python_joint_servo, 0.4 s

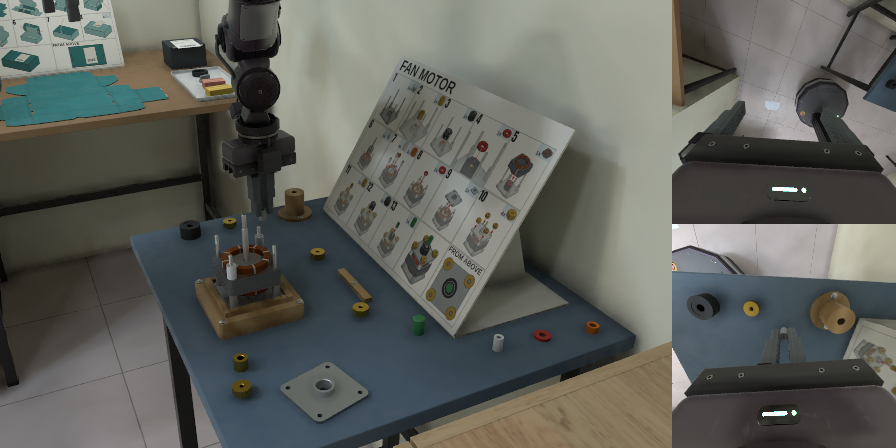R joints 86 12 -119 76 -60 3 73, 503 -58 42, 0 0 -100, 99 -14 0, 11. L joints -9 123 4 111 -71 28 120, 402 425 309, 0 0 -100, 0 -100 0, 110. Torso joints 816. Base. Camera -92 -925 546, 59 67 -46, 75 -66 0
right.servo_j([1.505, 0.215, -2.072, 1.324, -1.051, 0.052, 1.277])
right.gripper.move(0.011)
left.servo_j([-0.150, 2.153, 0.072, 1.946, -1.242, 0.492, 2.096])
left.gripper.move(0.110)
torso.move(0.816)
base.move(0.000, 0.000, 0.000)

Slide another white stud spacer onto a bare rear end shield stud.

right.servo_j([1.642, 0.492, -2.084, 1.689, -1.085, 0.005, 1.319])
right.gripper.move(0.000)
left.servo_j([-0.151, 2.152, 0.071, 1.946, -1.241, 0.491, 2.095])
